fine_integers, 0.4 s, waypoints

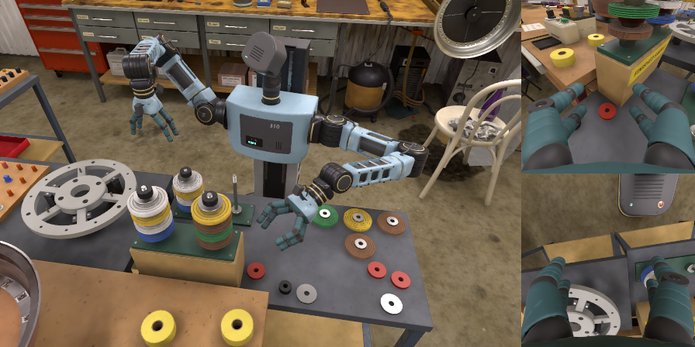R 329 -315 985, 0 0 -100, 0 100 0, 112, tips 19 -66 131, 19 66 131, -19 66 131, -19 -66 131. L 560 149 919, 70 -58 -41, -64 -77 1, 64, tips 19 40 131, 19 -40 131, -19 -40 131, -19 40 131. Base. Camera 1088 274 1610, -71 -21 -67, -29 96 1
32891,-31466,98487,5,-31401,-36,11170,1858,-6585,13116,1857,6571,13121,-1857,6570,13121,-1857,-6569,13122,56011,14941,91943,22299,-7978,14324,6446,1857,4045,13106,1857,-4021,13102,-1857,-4010,13128,-1857,4016,13128,0,0,0

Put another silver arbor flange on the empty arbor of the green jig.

32908,-31440,98485,5,-31394,-14,11170,1858,-6583,13117,1857,6567,13123,-1857,6567,13123,-1857,-6567,13123,62605,26496,84068,20153,-9058,14718,6481,1857,4011,13106,1857,-4025,13087,-1857,-3987,13138,-1857,3999,13118,1,0,-3
